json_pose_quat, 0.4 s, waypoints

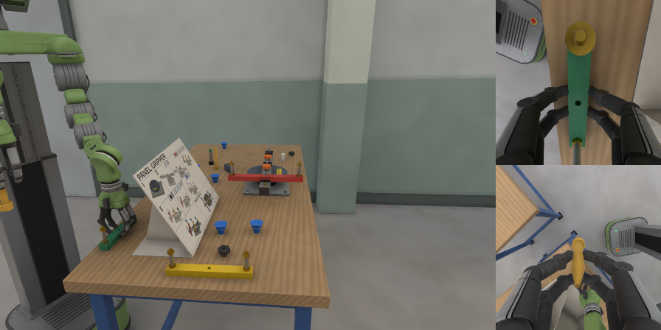R 576 -272 295, 0 1 -100, -98 18 0, 10, tips 19 -13 147, 18 13 147, -18 6 144, -18 -5 144. L 579 -9 22, 0 0 -100, 91 41 0, 23, tips 18 19 146, 18 -20 146, -18 -20 146, -18 19 145. Base. Camera 1461 -547 572, -52 79 -33, 84 54 -2
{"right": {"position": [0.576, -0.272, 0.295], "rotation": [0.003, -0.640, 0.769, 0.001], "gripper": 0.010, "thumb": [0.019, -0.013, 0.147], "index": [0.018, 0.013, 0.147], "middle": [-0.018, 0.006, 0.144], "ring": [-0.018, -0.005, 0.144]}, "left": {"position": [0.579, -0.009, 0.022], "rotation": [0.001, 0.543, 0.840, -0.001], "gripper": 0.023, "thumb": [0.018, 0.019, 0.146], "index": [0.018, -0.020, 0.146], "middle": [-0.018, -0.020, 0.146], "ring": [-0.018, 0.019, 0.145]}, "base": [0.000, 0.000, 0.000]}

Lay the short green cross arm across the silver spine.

{"right": {"position": [0.575, -0.272, 0.297], "rotation": [0.001, -0.655, 0.756, -0.002], "gripper": 0.000, "thumb": [0.019, -0.003, 0.143], "index": [0.018, -0.001, 0.141], "middle": [-0.018, 0.000, 0.141], "ring": [-0.018, 0.001, 0.141]}, "left": {"position": [0.579, -0.009, 0.032], "rotation": [0.000, 0.543, 0.840, -0.003], "gripper": 0.008, "thumb": [0.018, -0.006, 0.133], "index": [0.018, 0.017, 0.126], "middle": [-0.018, 0.016, 0.126], "ring": [-0.018, -0.015, 0.126]}}
